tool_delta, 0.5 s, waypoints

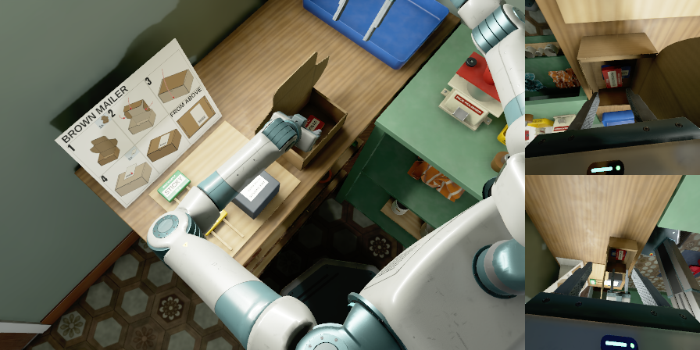R 258 935 803, -37 82 -43, 75 -1 -66, 94. L 141 1103 577, 37 78 51, -81 0 59, 64. Base. Camera 2069, 1 93 36, 100 -1 0

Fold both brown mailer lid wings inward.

R507487545501500499450 L534520374500500501484 B500500500
